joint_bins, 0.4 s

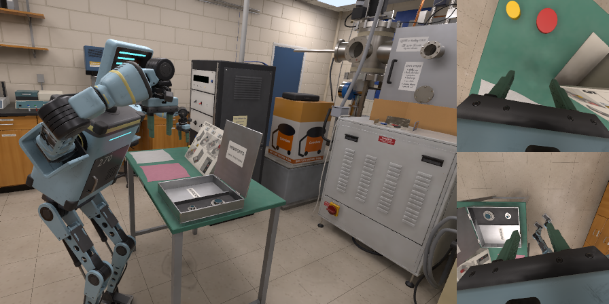R joints 151 39 -87 85 -62 116 -92, 467 -234 404, 0 0 -100, -56 -83 0, 56. L joints 104 120 -83 93 -88 82 -147, 194 736 109, 4 8 -100, 86 -52 0, 72. Torso joints 419. Base. Camera 846 -1036 625, -16 94 -30, 98 19 8

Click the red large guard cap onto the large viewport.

127 129 128 129 128 127 128 129 130 84 130 58 116 124 134 168 130 128 128 128
